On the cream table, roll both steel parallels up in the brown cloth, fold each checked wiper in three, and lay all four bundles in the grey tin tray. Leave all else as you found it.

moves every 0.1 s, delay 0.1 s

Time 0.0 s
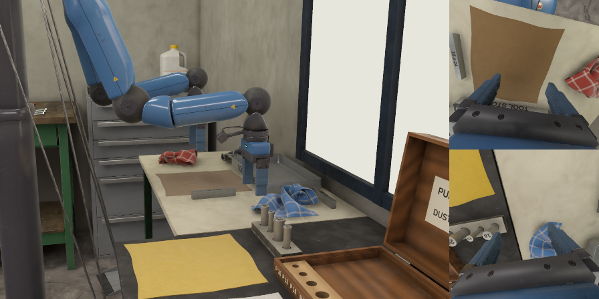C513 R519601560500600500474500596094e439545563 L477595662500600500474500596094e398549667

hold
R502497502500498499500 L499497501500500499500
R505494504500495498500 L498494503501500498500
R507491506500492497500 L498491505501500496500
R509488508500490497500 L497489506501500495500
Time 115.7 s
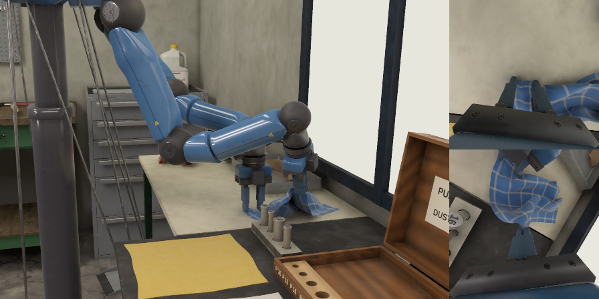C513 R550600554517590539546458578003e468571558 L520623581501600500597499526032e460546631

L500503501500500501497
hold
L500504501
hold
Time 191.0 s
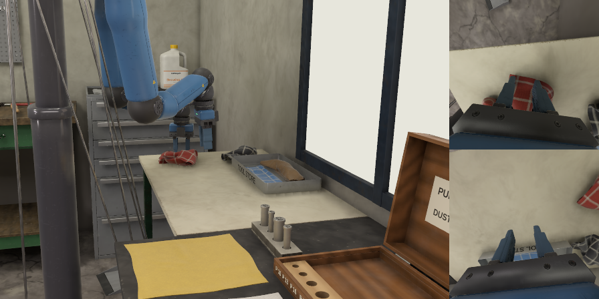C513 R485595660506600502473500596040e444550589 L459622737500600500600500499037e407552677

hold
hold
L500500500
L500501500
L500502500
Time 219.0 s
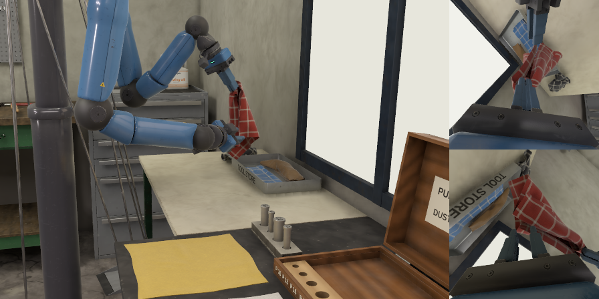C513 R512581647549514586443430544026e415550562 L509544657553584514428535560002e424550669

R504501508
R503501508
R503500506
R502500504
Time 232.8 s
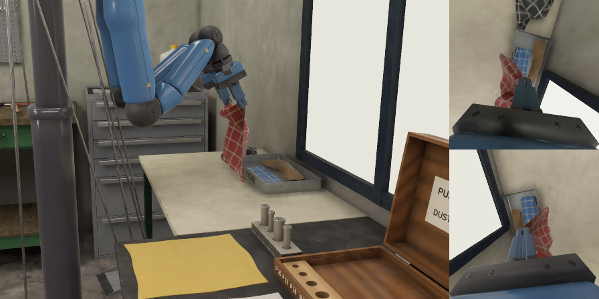C513 R515555633545588512415547477002e444551581 L504560673542590512587456524002e414552675

hold
hold
hold
hold
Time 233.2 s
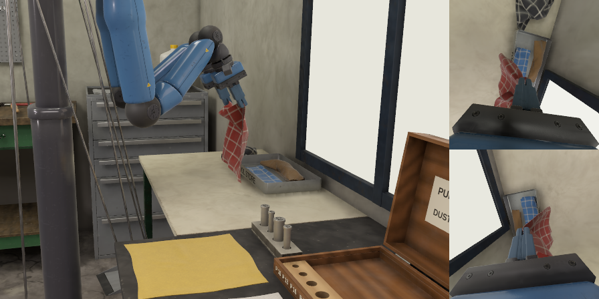C513 R515555633545588512415547477002e444551581 L504560673542590512587456524002e414552675

hold
hold
hold
hold
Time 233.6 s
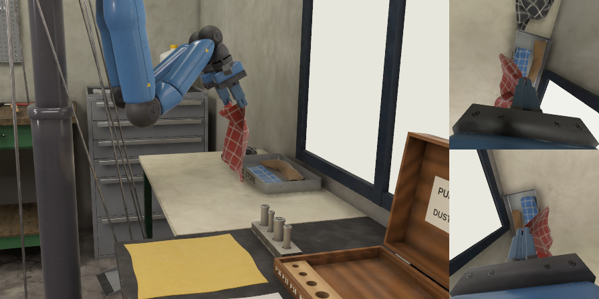C513 R515555633545588512415547477002e444551581 L504560673542590512587456524002e414552675

hold
R502497497 L500498502500500499500
R505494494 L501497505
R507493492 L502496506500500499500
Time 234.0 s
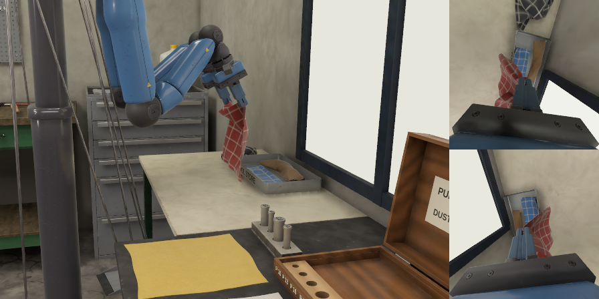C513 R516554632545588512415547477002e444551581 L505559674543590512586456524002e414552675

R508492491 L503495507501500499500
R508492492 L503495507501500498500
R509493494 L504496507
R510496498 L507498506
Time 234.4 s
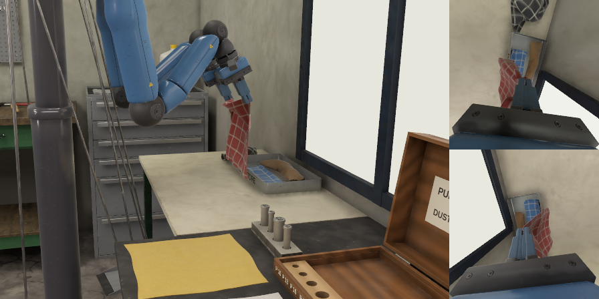C513 R519551629545588512415547477002e446551582 L506557677545589512585453523002e415552675

R512498502 L511499504
R518500505 L517500505
R523500507500500501500 L522500507500500501500
R525500508 L525500508499500502500
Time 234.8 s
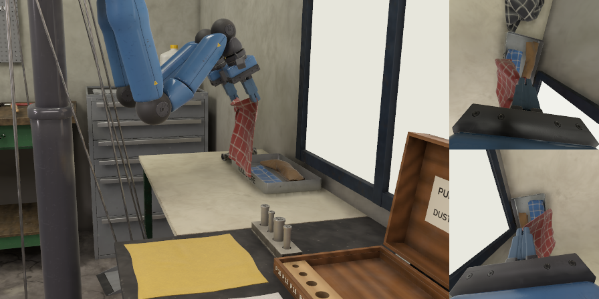C513 R526550630545589512414546477002e450550585 L512557679545589512585454523002e419551675

R525500508499499501500 L525500508
R521499507499499501500 L521500507500500501500
R515499505500500501500 L516499504
R507499502 L508499502
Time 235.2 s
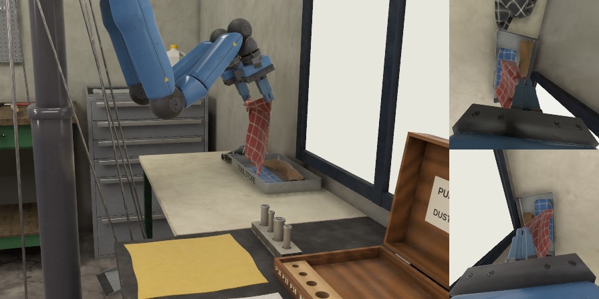C513 R536550632543590512414544476002e459547589 L522557682542590512587456524002e430549675

hold
hold
hold
hold
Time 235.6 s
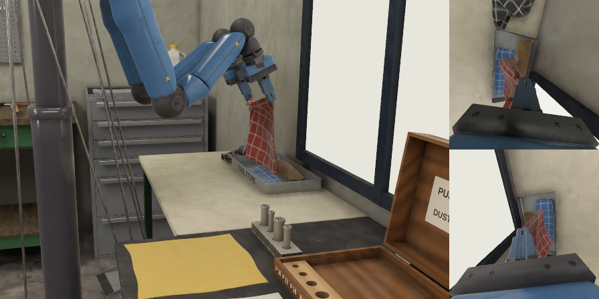C513 R538550633543590512413544476002e461546590 L524557682543590512586456524002e432548676

hold
hold
hold
hold
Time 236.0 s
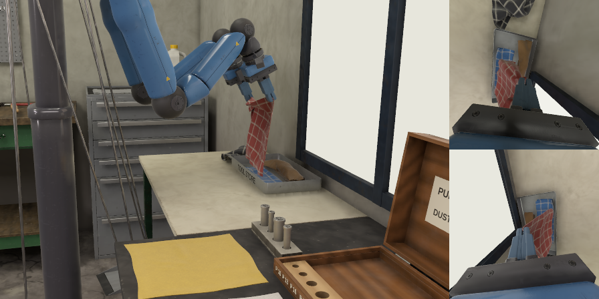C513 R538550633543590512413544476002e460546590 L524557683543590512586456524002e432548676

hold
L500499500
hold
hold
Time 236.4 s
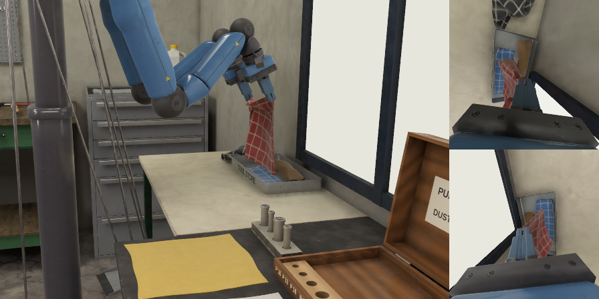C513 R537550633543590512413544476002e460546590 L524557682543590512586456524002e432548676

hold
hold
hold
hold
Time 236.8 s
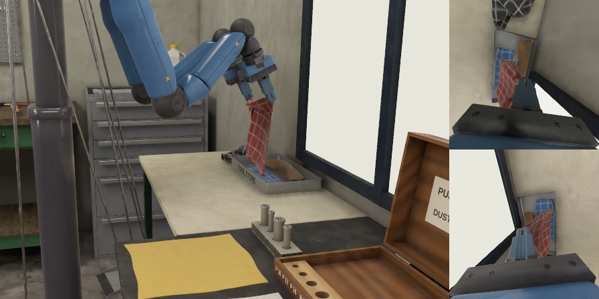C513 R537550633543590512413544476002e460546590 L524557683543590512586456524002e432548676

hold
hold
hold
hold
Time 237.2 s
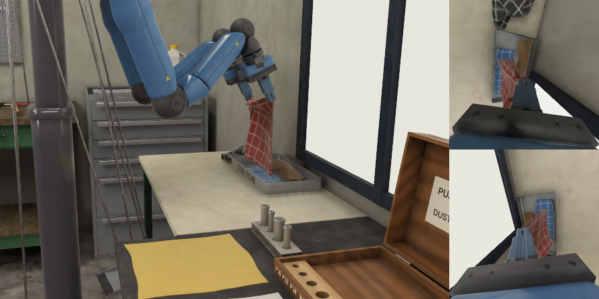C513 R537550633543590512413544476002e460546590 L524557683543590512586456524002e432548676

hold
hold
hold
hold
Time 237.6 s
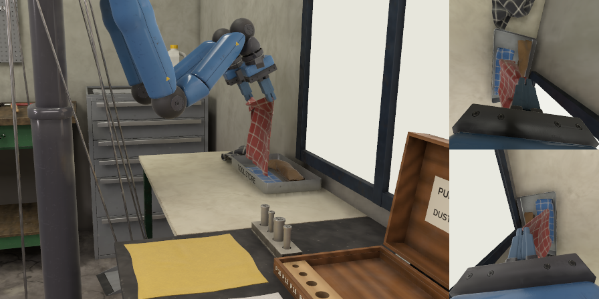C513 R537550633543590512413544476002e460546590 L524557683543590512586456524002e432548676

hold
hold
hold
hold
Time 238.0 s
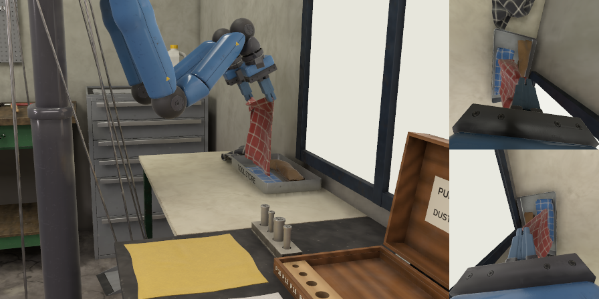C513 R537550633543590512413544476002e460546590 L524557683543590512586456524002e432548676

hold
hold
hold
hold
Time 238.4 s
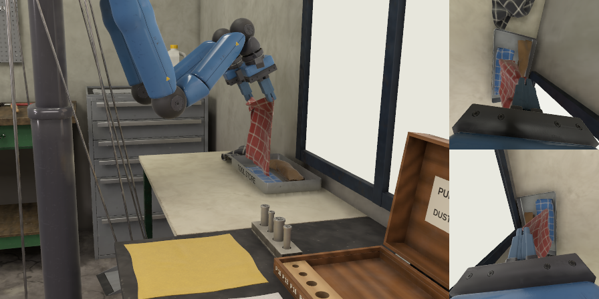C513 R537550633543590512413544476002e460546590 L524557683543590512586456524002e432548676

hold
hold
hold
hold
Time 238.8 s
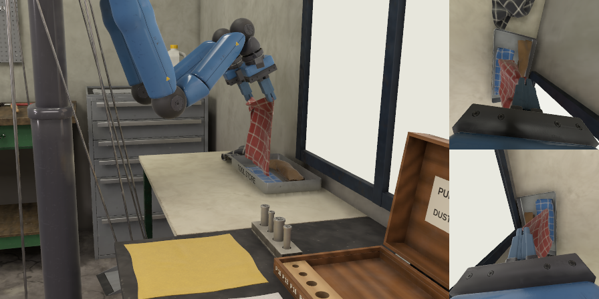C513 R537550633543590512413544476002e460546590 L524557683543590512586456524002e432548676

hold
hold
R500500499 L499500501
R501500498 L499500502
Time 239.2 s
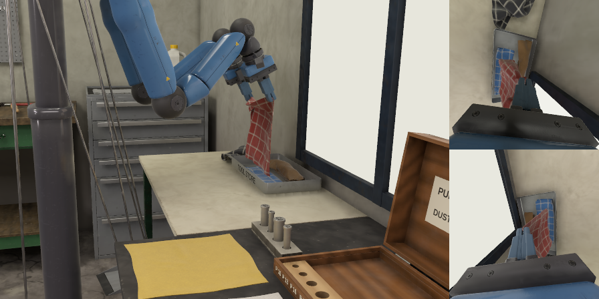C513 R537550633543590512413544476002e460546590 L524557683543590512586456524002e432548676

R501500497 L499500503
R501500497 L499500504
R501500497 L499500503
R501500497499500501500 L499499502500500501500
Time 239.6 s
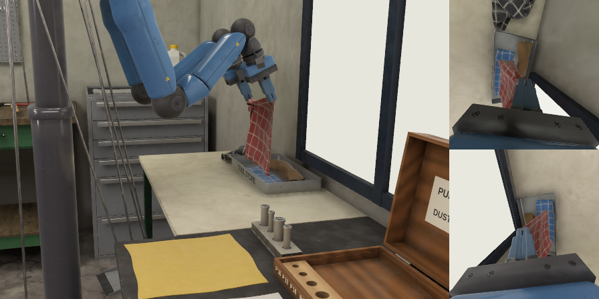C513 R538550632543590512414544476002e460546589 L524557684543590512586456524002e432548676

hold
hold
hold
hold
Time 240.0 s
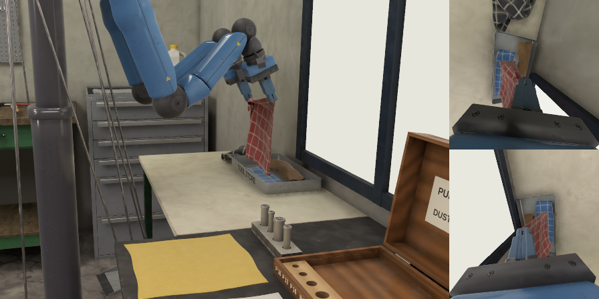C513 R538550631542590511413543476002e461546589 L524557684542590512587457524002e432548676

hold
hold
hold
hold
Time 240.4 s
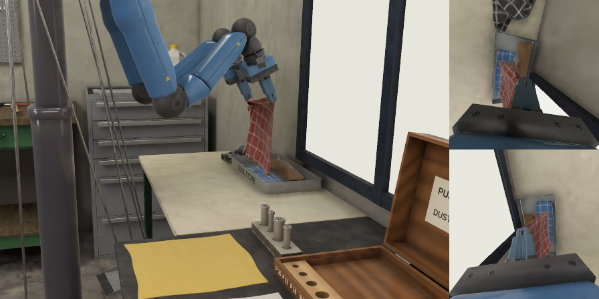C513 R538550631542590511413543476002e461546589 L523557684542590512587457524002e432548676

hold
hold
R499499499 L499500501498497499500
L499500501497494499500
R500500499 L499500501496491499500
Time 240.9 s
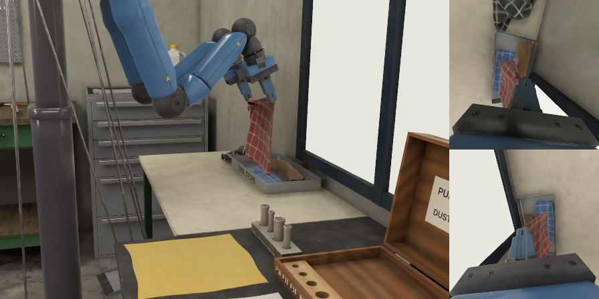C513 R538550631542590511413543476002e461546589 L523557685542590511586456526002e432548676

R500500499 L499500501495489499500
R500499498 L499500501494488499500
R500499498500500501500 L500500501494487499500
L500500502494487498500
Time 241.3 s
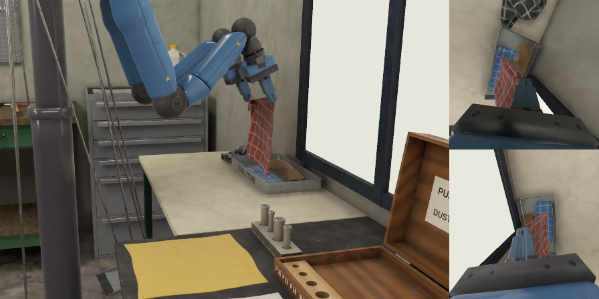C513 R538550631542590511413543476002e461546589 L523557685542590511581458540002e432548676

R500500499 L499499502495489498500
R500499499 L499499501496491499500
R500499499 L499500500497493500500
L499500500498496500500
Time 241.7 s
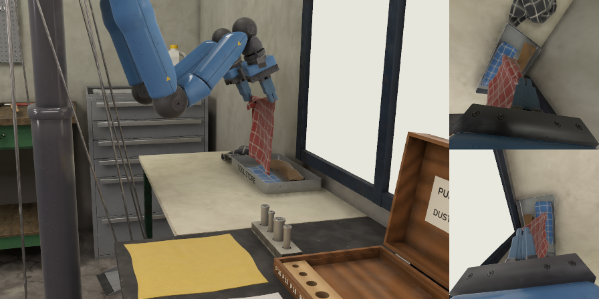C513 R538550630541591511413543476002e461546589 L523557686541590511570461559002e432548677

hold
hold
hold
hold
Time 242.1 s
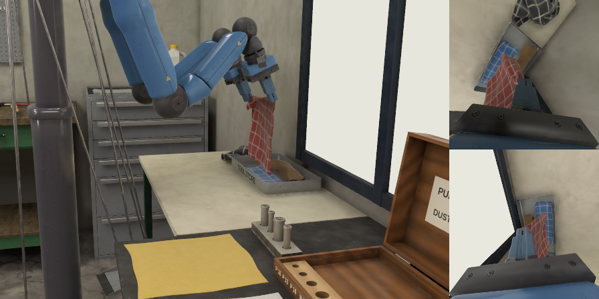C513 R538550630541590511413543476002e461546589 L523557686541591511568462562002e432548677

hold
hold
hold
hold
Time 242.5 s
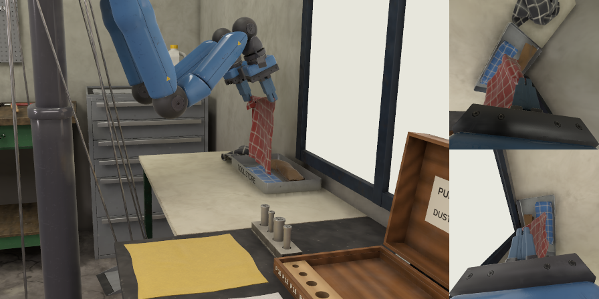C513 R538550630541590511413543476002e461546589 L523557686541591511568462562002e432548677

hold
R499500500 L500502500501502500500
R499501500 L500504500502505501500
R499501500500500501500 L499505499503507502500
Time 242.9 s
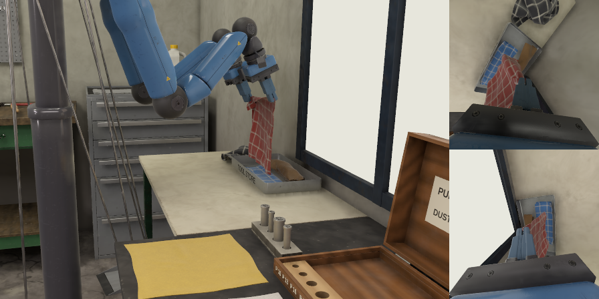C513 R538550630541590511413543476002e461546589 L523558686541591511570461560002e432548677

R499502500 L499506499503509502500
R499502500500500501500 L500508499504510502500
R499502500 L500509500504510502500
R499502500499500501500 L499508499504511502500
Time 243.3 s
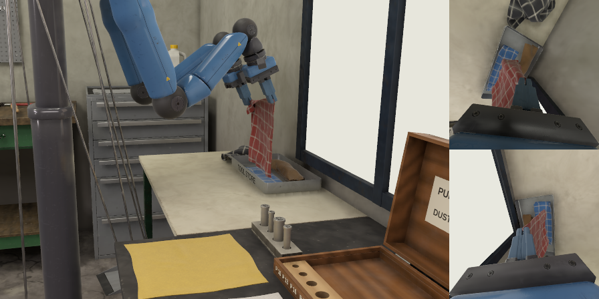C513 R538551630540591511412541476002e461546589 L523561685540591511579460547002e431549677

R499502500499500502500 L499508499505511502500
R499501500 L500508499504510502500
R499501500 L500507499503509502500
R499502500 L499505500503507502500
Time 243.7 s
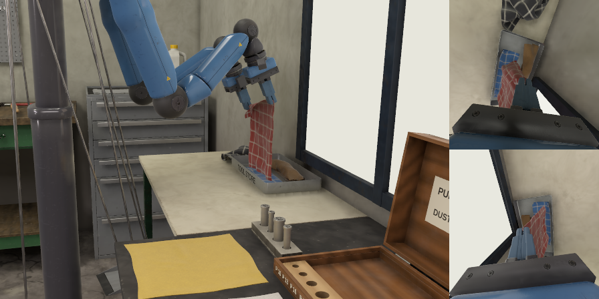C513 R538552630538592511411540476002e461546589 L523564685539592510586460533002e430549676

R499501500500500501500 L499504500503506501500
hold
hold
hold
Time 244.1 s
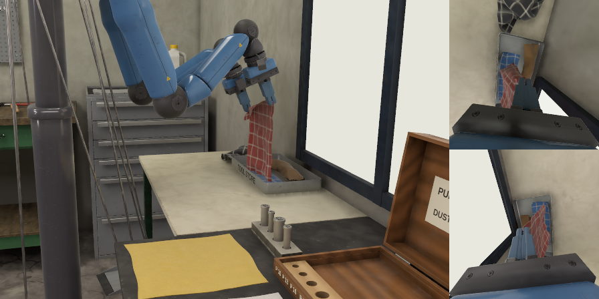C513 R537552630537592511411539476002e461546589 L523566685538592510589460524002e429549676

hold
hold
R500500500
hold
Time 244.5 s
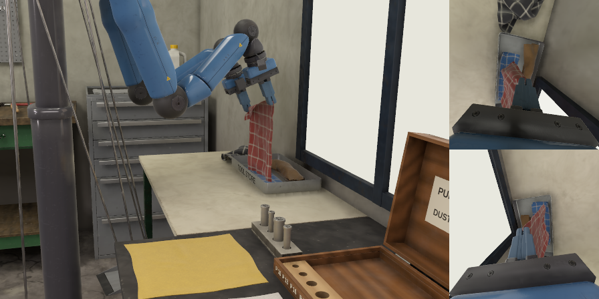C513 R537552630537592511411539476002e461546589 L523566685538592510589460524002e429549676

hold
hold
hold
hold
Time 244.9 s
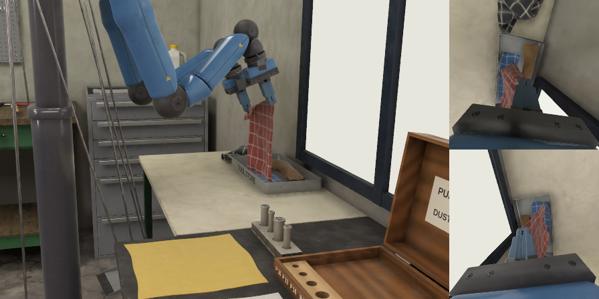C513 R537552630537592511411539476002e461546589 L523566685538592510589460524002e429549676

hold
hold
hold
R495502499 L495502498500500501500
R490506497 L490504496
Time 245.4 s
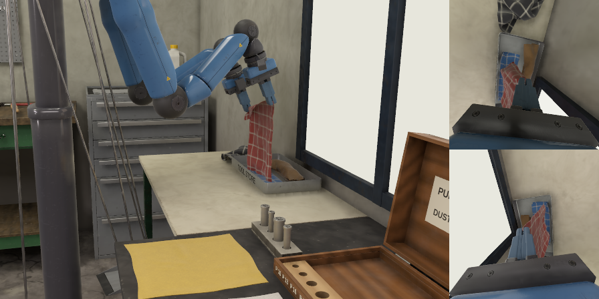C513 R537552630537592511411539476002e461546589 L522566685538592510589461524002e429549676

R485508495499500501500 L487506495499500501500
R483509495 L485507495499500501500
R483512495 L485509495
R484513495500500501500 L487511496500500501500
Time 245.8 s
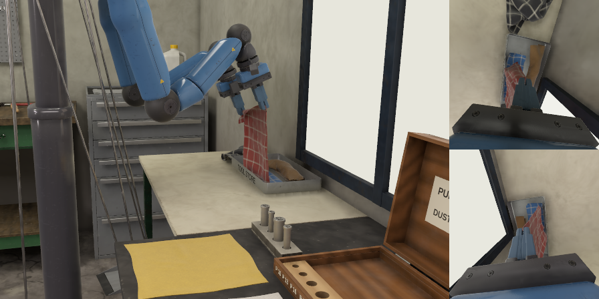C513 R531556628537592510411538476002e456548586 L516570683537593510589462525002e424550676

R485515495 L487514496
R485516495499500501500 L487516496500501501500
R484518495 L487518496
R484519495 L488519496500500501500
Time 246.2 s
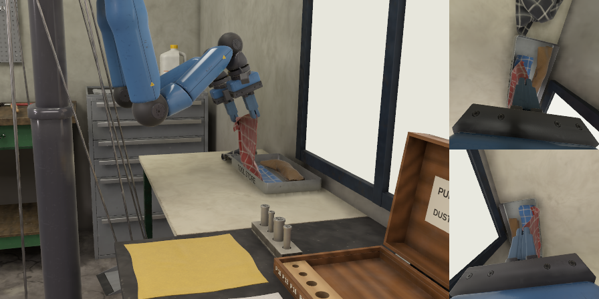C513 R524563626536593509410537476002e448550582 L511576681535593509590463524002e417552676

R485519495500500501500 L488519496
R486519496 L489518497499500501500
R486520496500500501500 L491519497
R487521496499500502500 L492519497500500501500
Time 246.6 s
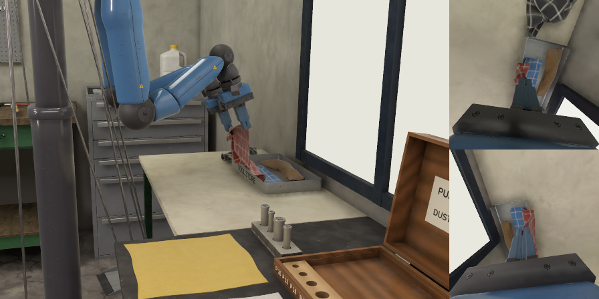C513 R517572625535593509410536476002e440552576 L505585680534594509590465525002e409552676

R488522496499500502500 L492519498500500502500
R488521496500500502500 L493519498499500502500
R487519496500500502500 L492518497499500502500
R486518495499500502500 L491515497499500502500
